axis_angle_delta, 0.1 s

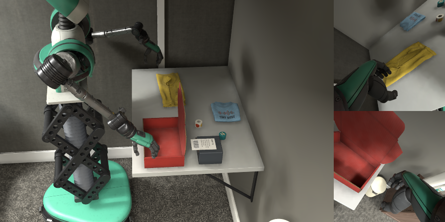R 282 -451 164, 0 -1 -100, 100 -10 0, 50, tips 15 14 125, 21 79 125, 4 79 125, -13 80 121, -28 82 109. L 431 284 164, -15 0 -99, -99 7 15, 50, tips 15 -14 124, 21 -79 125, 4 -79 125, -13 -80 121, -28 -82 109. Base. Camera 131 -1737 1381, 15 78 -61, 98 -19 0

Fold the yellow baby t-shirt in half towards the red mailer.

right position: 0.4 -0.7 -0.5; rotation: 0.89 0.46 -0.01 0.6; gripper: 5.0; thumb: 0.0 0.0 0.0; middle: 0.0 0.0 0.0; little: 0.0 0.0 0.0
left position: 0.3 -0.7 0.0; rotation: 0.87 0.49 -0.04 0.6; thumb: 0.0 0.0 0.0; middle: -0.1 -0.1 0.0; ring: 0.0 0.0 0.1; little: 0.1 0.0 0.0
base: 2.0 -3.8 0.0
